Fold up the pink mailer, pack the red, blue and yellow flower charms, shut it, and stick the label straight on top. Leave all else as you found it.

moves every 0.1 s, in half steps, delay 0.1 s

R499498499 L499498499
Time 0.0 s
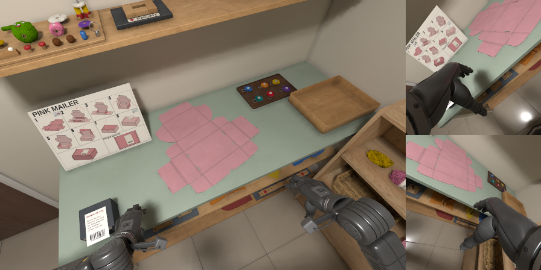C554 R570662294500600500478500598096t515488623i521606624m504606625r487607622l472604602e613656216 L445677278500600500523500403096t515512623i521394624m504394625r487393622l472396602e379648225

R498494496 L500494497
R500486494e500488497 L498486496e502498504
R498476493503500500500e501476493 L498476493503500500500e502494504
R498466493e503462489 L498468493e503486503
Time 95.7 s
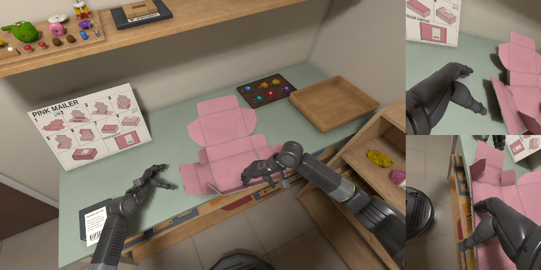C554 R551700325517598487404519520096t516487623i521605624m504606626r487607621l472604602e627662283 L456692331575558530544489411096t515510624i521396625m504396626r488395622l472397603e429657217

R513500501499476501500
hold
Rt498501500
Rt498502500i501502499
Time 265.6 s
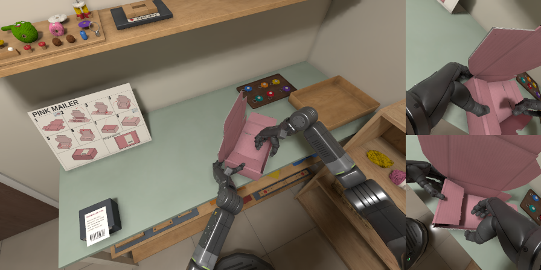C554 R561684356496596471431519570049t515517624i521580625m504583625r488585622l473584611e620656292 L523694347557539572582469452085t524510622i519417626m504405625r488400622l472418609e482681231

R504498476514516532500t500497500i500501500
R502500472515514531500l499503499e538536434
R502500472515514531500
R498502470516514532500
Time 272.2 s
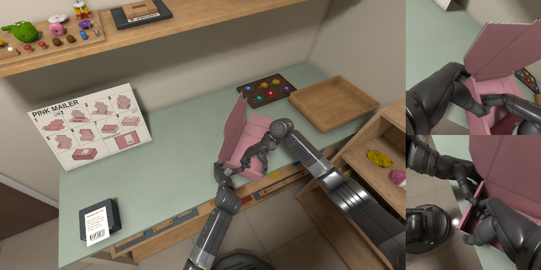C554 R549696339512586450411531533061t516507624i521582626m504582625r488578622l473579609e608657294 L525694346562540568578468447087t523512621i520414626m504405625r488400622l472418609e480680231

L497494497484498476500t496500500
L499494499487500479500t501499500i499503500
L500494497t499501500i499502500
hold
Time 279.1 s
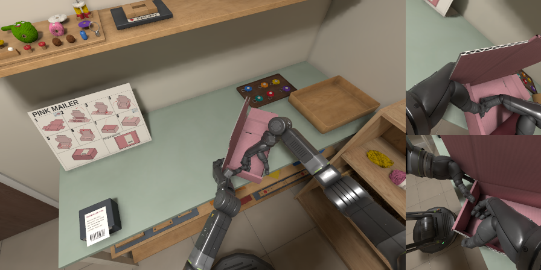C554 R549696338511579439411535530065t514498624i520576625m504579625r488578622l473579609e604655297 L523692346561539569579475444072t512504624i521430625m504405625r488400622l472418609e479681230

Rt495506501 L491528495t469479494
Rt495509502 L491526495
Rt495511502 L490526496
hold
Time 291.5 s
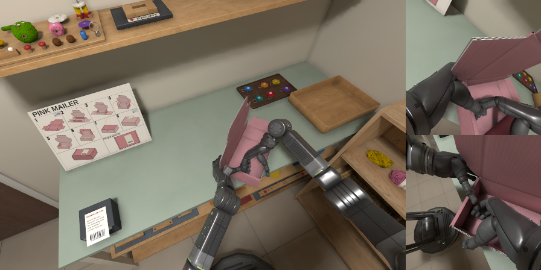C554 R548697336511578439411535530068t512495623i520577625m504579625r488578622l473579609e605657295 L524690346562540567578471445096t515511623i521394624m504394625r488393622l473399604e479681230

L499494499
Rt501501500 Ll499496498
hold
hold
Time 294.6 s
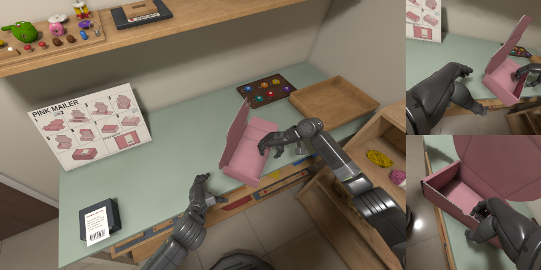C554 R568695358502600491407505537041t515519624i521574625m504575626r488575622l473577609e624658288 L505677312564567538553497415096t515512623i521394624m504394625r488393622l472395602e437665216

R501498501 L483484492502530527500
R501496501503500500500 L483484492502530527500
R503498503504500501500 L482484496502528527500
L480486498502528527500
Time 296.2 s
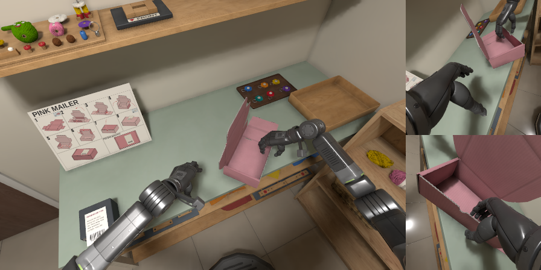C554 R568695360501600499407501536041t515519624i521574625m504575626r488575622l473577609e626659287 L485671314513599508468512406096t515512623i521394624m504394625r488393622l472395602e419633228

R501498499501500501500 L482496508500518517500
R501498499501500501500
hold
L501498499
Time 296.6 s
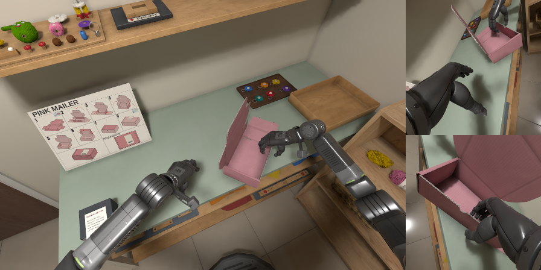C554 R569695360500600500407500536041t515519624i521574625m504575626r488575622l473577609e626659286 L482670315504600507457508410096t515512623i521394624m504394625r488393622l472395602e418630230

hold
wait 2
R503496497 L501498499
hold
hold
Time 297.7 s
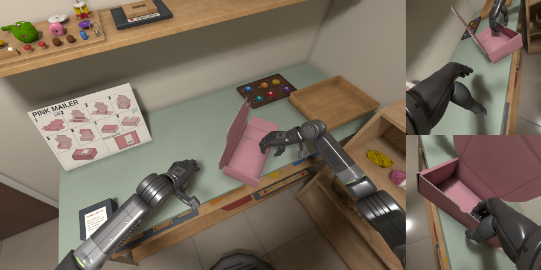C554 R569695360500600500407500537034t515522624i521571625m504570626r488570622l473574609e627659286 L482670316504600507458508410096t515512623i521394624m504394625r488393622l472395602e418631231

Rt500504500i500495500m500495500r500494500l500495500
Rt500504500i500495500m500496500r500494500l500495500
Rt500504500i500495500m500495500r500494500l500495500
Rt500504500i500495500m500495500r500494500l500495500
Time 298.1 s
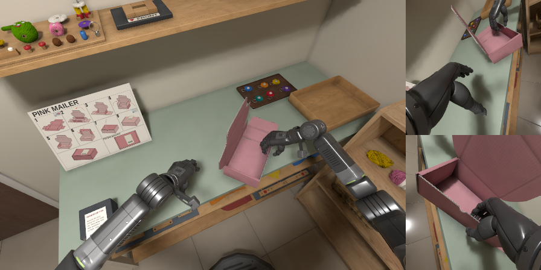C554 R569695360500600500407500537023t515527624i521565625m504564625r488563622l472568609e626659286 L482670316504600507458508410096t515512623i521394624m504394625r488393622l472395602e418631231

Rt499505500i500495500m500495500r500494500l500495500
Rt499505500i500495500m500495500r500494499l500495500
Rt500505500i500495500m500495500r500494499l500495500
Rt500505500i500495500m500495500r500495500l500495500
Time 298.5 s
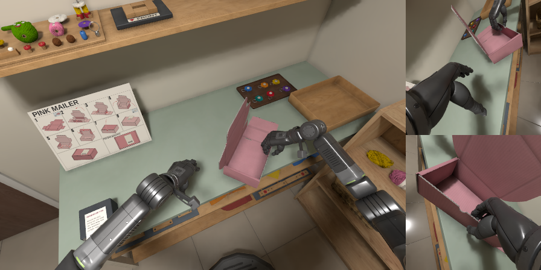C554 R569695360500600500407500537011t515532624i521559625m504558625r488555622l472562609e626659286 L482670316504600507458508410096t515512623i521394624m504394625r488393622l472395602e418631231

Rt500505500i500495500m500495500l500494500
Rt500505500i500494500m500495500r500498500l500495500
Rt500505500l500495500
Rt500503499i500497499m500499499r500498500l500496500
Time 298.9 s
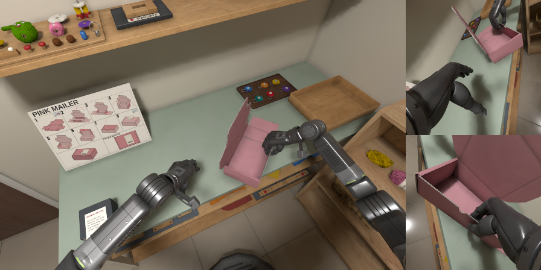C554 R569695360500600500407500537001t515537625i521554626m504552626r488551622l472555609e626659286 L482670316504600507458508410096t515512623i521394624m504394625r488393622l472395602e418631231

Rt501514495i499493497m500497498r500496500l500494500
R498498490500504500500t503523489i499487494m501494496
R489498473500514500500t503528487i498485493m501493496r500496498
R479498458500522500500i498485493r501495497
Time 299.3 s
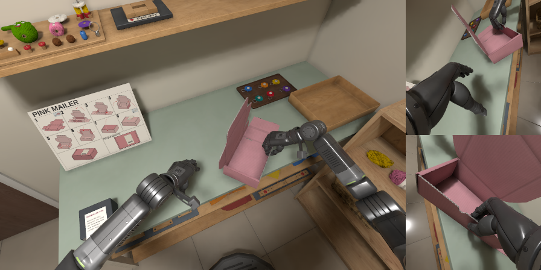C554 R568695359500600500408500539000t515539624i522553626m504552625r487550622l472549610e627659286 L482670316504600507458508410096t515512623i521394624m504394625r488393622l472395602e418631231

R475498448500526500500i499484493m500493497r501495497
R475498448500528500500r501496498
R476498450500528500500r500497499
R473498450500526500500
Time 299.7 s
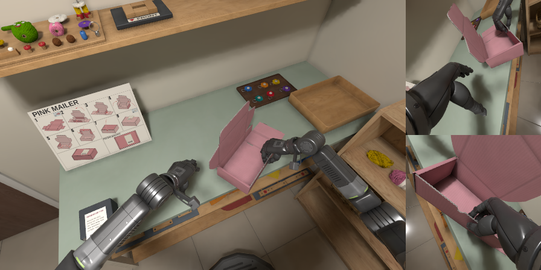C554 R563695350500600501417500555000t518538624i528551625m504550624r488549621l472549609e630664279 L482670315504600507458508410096t515512623i521394624m504394625r488393622l472395602e418631231

R470498450500526500500
R470498450499526499500t499528487r501495498l501500500
R470498450499526499500
R470498450500526500500i492485493
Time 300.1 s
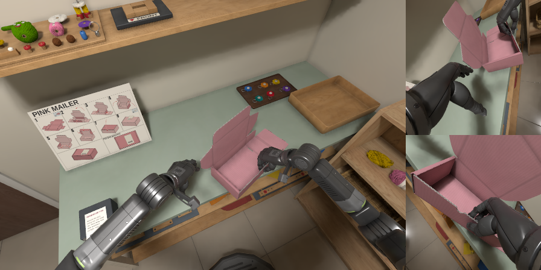C554 R557695340501600501428500570000t518538624i528551625m504550625r487549622l473549609e629669272 L482670316504600507458508410096t515512623i521394624m504394625r488393622l472395602e418631231

R469498451499526501500
R468500453499526501500i494484492r502494497l499500500
R466500454500526500500
R466498454500526500500
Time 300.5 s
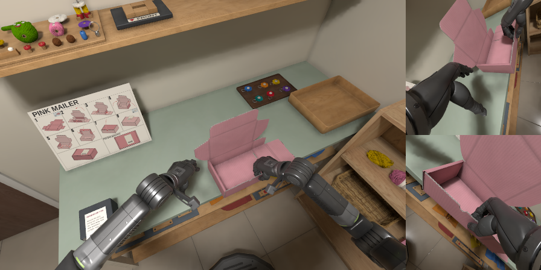C554 R551695330500600500442500582000t516540624i519553626m504550625r488547621l473549609e624674267 L482670316504600507458508410096t515512623i521394624m504394625r488393622l472395602e418631231

R465498453499526499500i500484492r500498499
R471498461499522499500
R485498478500512500500
R497498492500504500500
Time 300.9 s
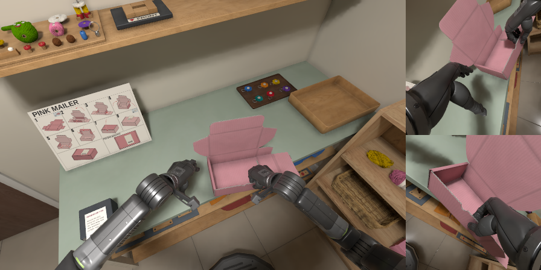C554 R544695322500600500457500590000t516540624i516553625m504550625r488546621l472549609e615680261 L482670315504600507458509410096t515512623i521394624m504394625r488393622l472395602e418631231

hold
Rt500526488i503483493
hold
L501498499
R503500500500498500500
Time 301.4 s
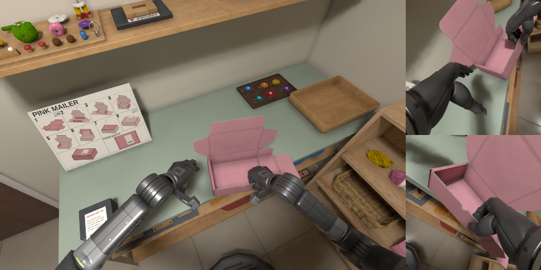C554 R544695322500600500457500590000t516540624i518554625m504550625r487546621l472549609e615680261 L482670315504600507458509410096t515512623i521394624m504394625r488393622l472395602e418631231

R507498501500492500500
R511498503500488500500
R513498504500486500500
R516498504500486500500t499525488i502481492
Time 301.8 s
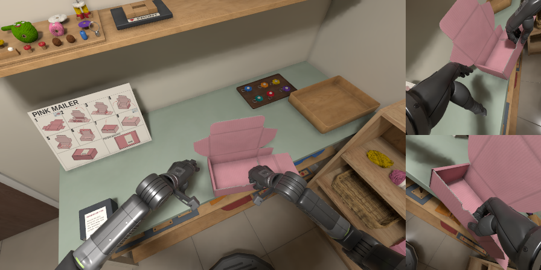C554 R545695322500600500452500588000t516541624i518554626m504550625r488546621l472549609e617679261 L482670315504600507458509410096t515512623i521394624m504394625r488393622l472395602e418631231

R513498504500486500500
R511498503500486500500
hold
hold
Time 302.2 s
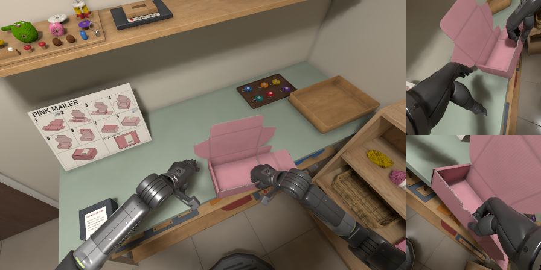C554 R548695323500600500444500583000t516541624i518554626m504550625r488545620l472549609e621677263 L482670315504600507458509410096t515512623i521394624m504394625r488393622l472395602e418631231

Rt498525488i502480491
hold
Rt497525488r501500500 L503498500t500494501i500502500m500502500r500502500l500501501
L536500515499506501500t500489501i500507501m500507500r500507500l500505503
L575500535497514503500t500485501i500512501m500512500r500511499l500509504
Ri502480491r500501500 L603504548496520504500t500487500i500514501m500512500r500510499l500508504
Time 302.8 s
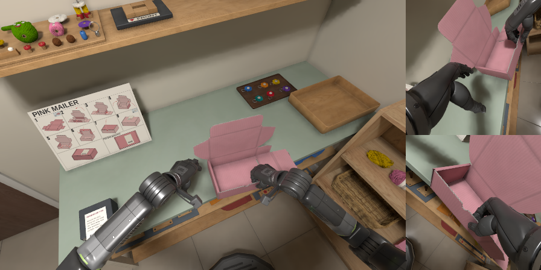C554 R547695323500600500444500583000t515541624i518554626m504550625r488546621l472549609e621677263 L486670317504600507455508411089t515503624i521400625m504399625r488398622l472399604e420631233

L607508549495520506500t500490500i500512500m500512500r500511500l500507503
L602514547496518504500i500504500m500510500r500511500l500507503e569504587
R501498499t496525488i500481491m501495497r500499499 L597522543497516503500i500504500m500505500r500505500l500508502
L589534540497514503500t500497500i500501500m500499500r500504500
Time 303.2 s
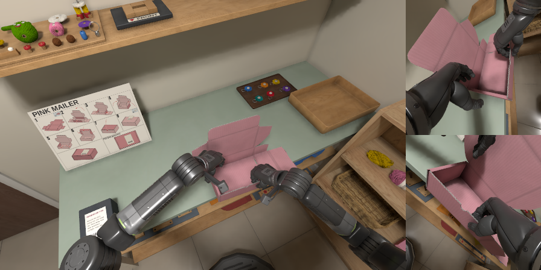C554 R548695323500600500444500583000t515540624i520554626m504551625r488547621l472549609e621677263 L507673327502600503443503418063t515491624i521412626m504414625r488413622l472409608e433634251

Ri499482492 L582548536497514503500t500492500i500504500m500499500
Ri496486494m500495498 L556564525499512501500t500501500i500502500m500502500
Ri498485494 L526578511500508500500t500502500
Rt498525488i502482492m500494497r501496498 L503586500t500504500
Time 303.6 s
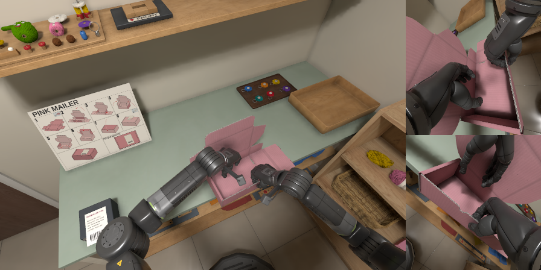C554 R548695323500600500444500583000t514540624i519553626m504552625r488549621l472549609e621677263 L521686334500600500436500423059t515489624i521416626m504415625r488415622l472413609e448639262

L498584496
Ri500483492 L498558496
Ri502482492 L500524497501500501500
hold
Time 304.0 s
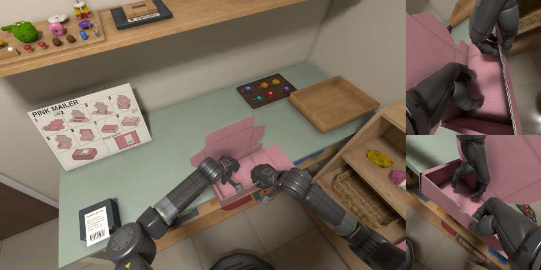C554 R548695323500600500444500583000t513540624i516552625m504551625r488549621l472549609e622677263 L521699334500600500436500424060t515490624i521416626m504415625r488415622l472413609e450645260

hold
hold
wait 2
L497496497
hold
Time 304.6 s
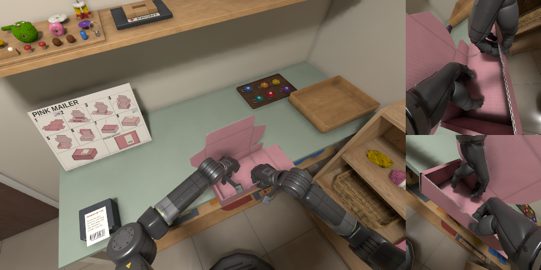C554 R548695323500600500444500583000t513540624i518552625m504551625r488549621l472549609e622677263 L521699334500600500435500424060t515490624i521416626m504415625r488415622l472413609e451645260

hold
hold
Rt499516494i502488495m500497499r500498499 L499508499
Rt500503499i501498499m500499500r500499500 L499520499
Rt500499500i499501500m500501500r500501500l500501500 L500528497
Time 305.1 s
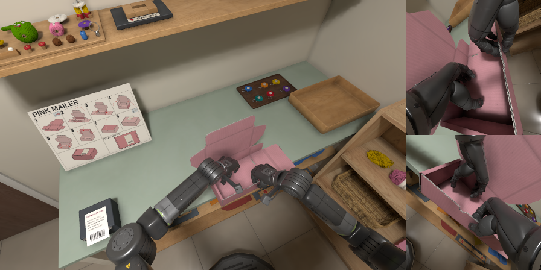C554 R548695323500600500444500583000t514539624i519553626m504551625r488549621l472549609e622677263 L521700334499600500436500424060t515490624i521416626m504415625r488415622l472413609e450645260

Rt499499500i499501500m500502500r500502500l500502500 L501526499
Rt499499500i499502500m500502500r500503500l500503500 L501522499
Rt499498500i499502500m500503500r500503500l500503500 L500516497
R500496497t500493500i500509500m500508500r500508500l500509500
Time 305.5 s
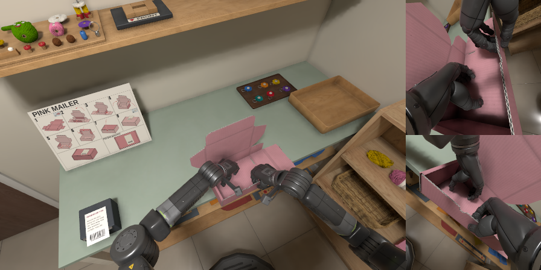C554 R548695323500600500444500583003t513537624i517555626m504554625r488552621l472551609e622677263 L521704334500600501436500424059t515491624i521416625m504416625r488415622l472413609e452647259

R500494500t501488500i502513500m500513500r500513500l500517500 L497510497
R500494500t501484500i502514500m500518501r500517500l500521500 Li500499500
R499494501t501483500i502517500m500515500r500518500l500519500
Ri502512500m500513500l500513500
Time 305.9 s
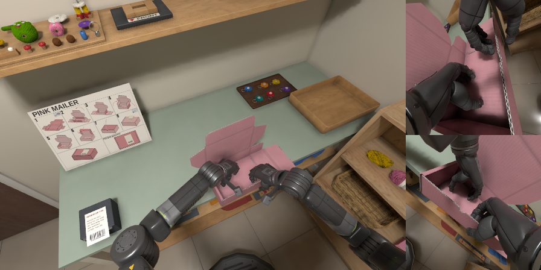C554 R548694323500600500444500583037t514520625i519572626m504572626r488570621l472574610e621677263 L521704334500600501435501424059t515491624i521416625m504416625r488415622l472413609e452648259

Rr500509500l500508500
Lm501499500
hold
Li500498500
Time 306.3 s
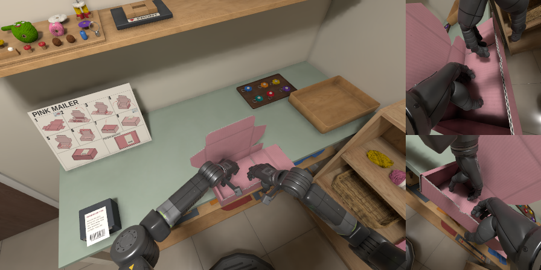C554 R548694323500600500444500583051t514514624i521579626m504580626r488579621l472582610e621677263 L521704334500600501435500424060t515491624i521416625m505416625r488415622l472413609e452648259

hold
hold
Lm500500501
hold
Lt501500500m499500501
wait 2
R501460501 Li500501500
R507426507
R532424530500494500500
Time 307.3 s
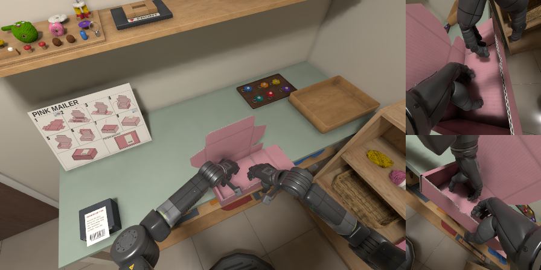C554 R548692323500600500444500583051t514514624i521579626m504580626r488579621l472582610e621677264 L521704334500600501435501424061t515491624i521415625m504416625r488415622l472413609e452648259

R558450558499490499500 Lm500499500
R574472576499488499500
R577482584499490499500
R575488590500490500500 L497510497m499499501
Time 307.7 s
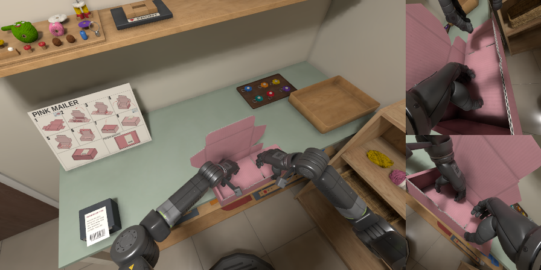C554 R558680333501600500439501580051t515514624i521579626m504580626r488579621l472582610e626670273 L521704334500600501435501424060t515491624i521416625m504416625r488415622l472413609e452648259

R569492593500492500500
R556502595499492499500
R544510596499490499500 Lm500498501
R532522597500490500500 Lt502498501
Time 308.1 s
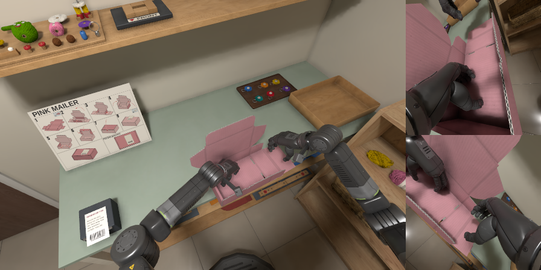C554 R572679352501600498435502576051t515514624i521579626m504580626r488579621l472582610e631663279 L521704334500600501435501424060t515491624i521416625m504416625r488415622l472413609e452648259

R524532594500492500500
R511552579501492499500
R499566562501492499500 Lm499497500
R491578536 Lt502498500
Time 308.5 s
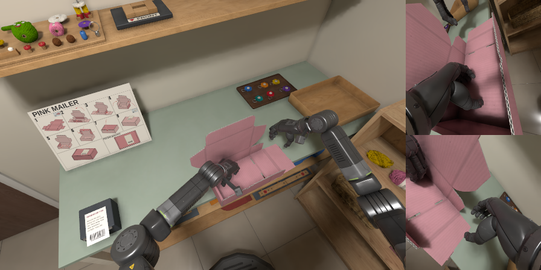C554 R578686371502600497430503571051t515514624i521579626m504580626r488579621l472582610e626657288 L521704334500600501435500424060t515491625i521416625m504416625r488415622l472413609e452647259

R490576513 Lt501498500i500502500m500499500
R493570496 Lt500493500i500504500m500502500
R498552490 Lt501488499i500507500m500504500
R505528480
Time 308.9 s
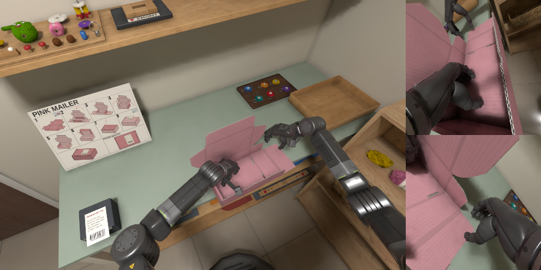C554 R577701375502600497428503570051t515514624i521579626m504580626r488579621l472582610e621659289 L521704334500600501435500424061t515491625i521416625m504416625r488415622l472413609e452647259

R512510470 Li500505500
R516504463500504500500 L496510496500506500500t500495500i500502500m501500500
R517504461500510500500t501498500 L496510496500510500500t500498500i500501500m500499500e497494503
R517504464499514499500 L494510497500512500500t499501500m500498500
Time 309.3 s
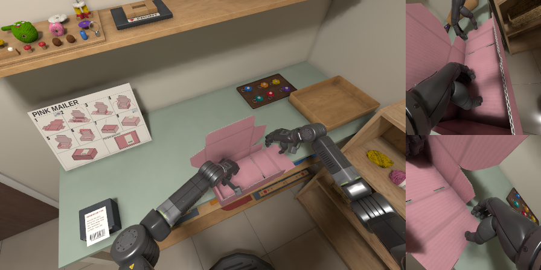C554 R579704370502600499429502571050t514515624i520581626m504580626r488579621l472582610e625663283 L521704334500600501433501425051t516485624i521419625m504419625r488415622l472413609e452647260

R513498469499514499500t502498501i501497500 L493510499500512500500t499502500i500499500
R505482486i501496500 L493510499500508500500t499502500
R496466502t501500500i501495500m500499500 L493510499t499503500i500498500m500499500
R493468507t499501499i501495499
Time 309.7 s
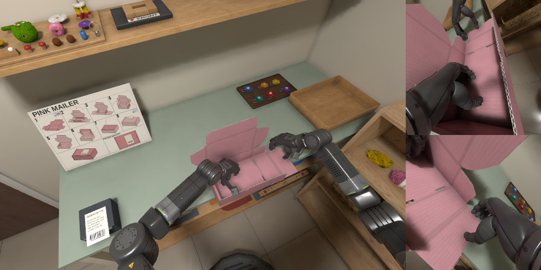C554 R582704366502600498435503576053t516513625i521582626m504580626r488579621l472582610e628664279 L521704334500600501429501430052t516486624i521419625m504418625r488415622l472413609e452646260

R496486502i500499500
Rt499500500i500501500 Lt498503500m500499500
Li500498500
hold
R493492507496508502500
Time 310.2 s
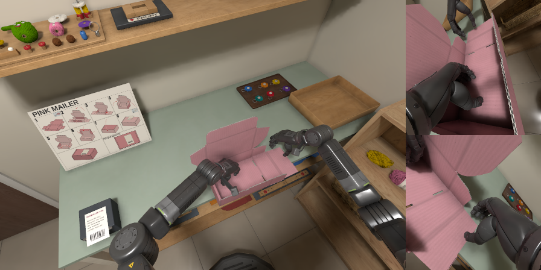C554 R581700367502600498435503576050t515514624i521579625m504579626r488579621l472582610e628663281 L521704334500600501429501430053t517486624i521419625m504417625r488415622l473413609e452646260

R485482522490522505500
R477476528486532506500
R472478523483536506500 Lt498504500
R472482512483536506500
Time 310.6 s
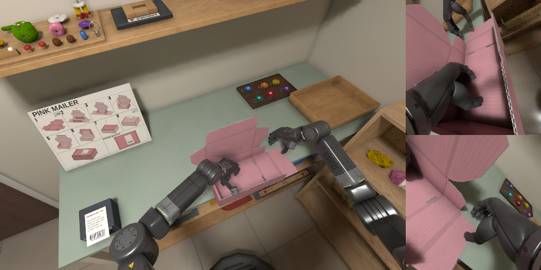C554 R579697370499600492445506583050t515514625i521579625m504579626r488579621l472582610e624662285 L521704334500600501429501430053t517486624i521419625m504417625r488415622l473413609e451646260

R473486505485536505500
R472490498485534505500
R469494492486532506500
R466500484490524505500
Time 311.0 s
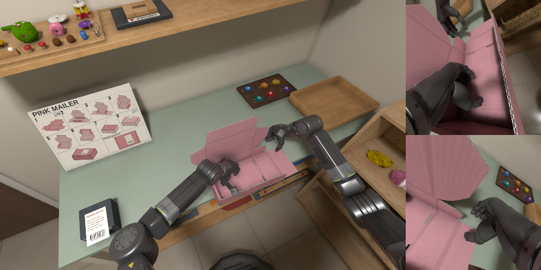C554 R573695371491598482467514593050t515514625i521579625m504579626r488579621l472582610e617661288 L521704334500600501429501430053t517486624i521419625m504417625r488415622l473413609e451646260

R462504473
R473506458
R493506444506500500500
R505504431510500501500
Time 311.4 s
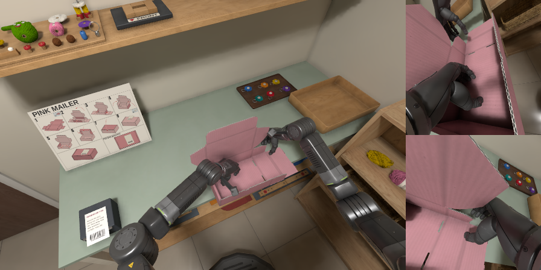C554 R567695367487597479477517596050t515514625i521579625m504579626r488579621l472582610e614664286 L521704334501600501429501430054t517486624i521419625m504417625r488415622l473413609e452646260

R506502421511500503500
R491500420516500504500
R472498424520500505500e516540425
R457496435527500506500
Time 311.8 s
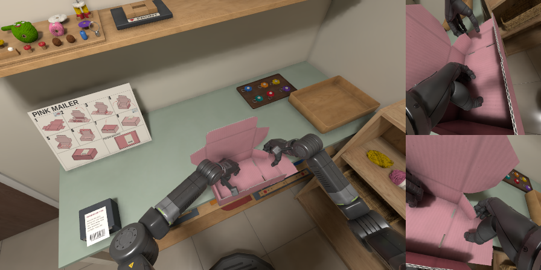C554 R567696352485598488477508597051t515514625i521581625m504579626r488579621l472582610e622672273 L521704334501600501429501430054t517486624i521419625m504417625r488415622l473413609e452646260

R449498449534500508500
R445500465538500509500i500498500
R443504479538500509500
R439504495533500509500i500498500
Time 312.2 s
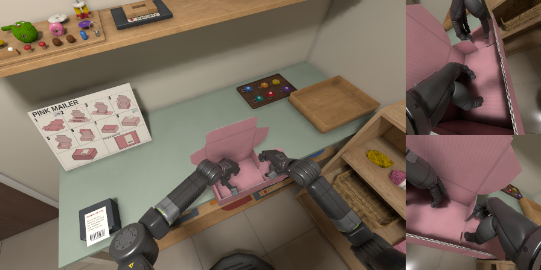C554 R556696342479597514477482596050t515514625i521579625m504579626r488579621l472582610e620680255 L521704334501600501429501430054t517486624i521419625m504417625r488415622l473413609e452646260

R438506507527500506500
R464504512511500503500
R511500505487498496500i500501500
R558488500473498494500
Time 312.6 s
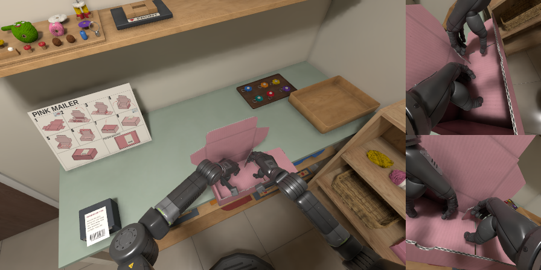C554 R546697343476593527478467592049t515514625i521577625m504579626r488579621l472582610e614683252 L521704334501600501429501430054t517486624i521418625m504416625r488415622l472413609e452646260

R583476496474496492500i500502500
R571476495481496493500
R537486496
hold
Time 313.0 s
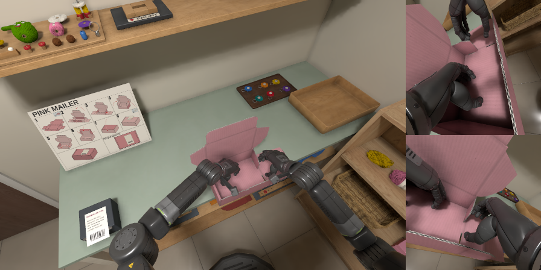C554 R560694342480597512475483595050t515514625i521579625m504579626r488579621l472582610e624678257 L521704334501600501429501430054t516487624i521418625m504416625r488415622l472413609e451646260

hold
hold
R527464501506496497500
R555432497511492497500
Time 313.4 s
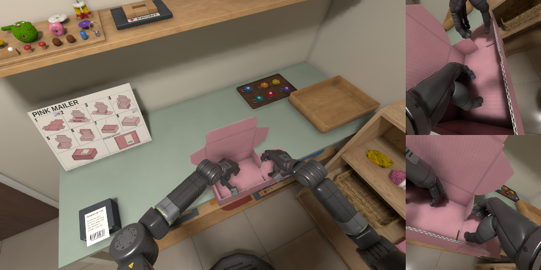C554 R561693342480597511475484596050t515514625i521579625m504579626r488579621l472582610e625678258 L521704334501600501429501430054t516487624i521418625m504417625r488415622l472413609e452646260

R569436477520488494500
R562464454524484492500
R547492448524482489500
R528514455522482491500
